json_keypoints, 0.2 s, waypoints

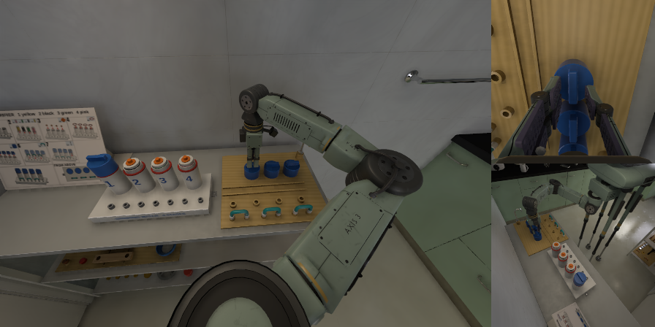R 706 -74 98, 0 0 -100, 100 -1 0, 32. Base. Head -5 45. Camera 237 -7 547, 71 -6 -71, -9 -100 0
{"arm": {"points": [706.4, -73.9, 217.5, 680.0, -73.8, 97.6, 732.3, -74.3, 97.5]}, "base": [0.0, 0.0, 0.000], "head": [-0.087, 0.784]}

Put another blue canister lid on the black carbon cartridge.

{"arm": {"points": [706.3, -73.7, 195.5, 680.0, -73.8, 75.5, 732.3, -74.2, 75.5]}, "base": [0.1, 0.4, 0.000]}
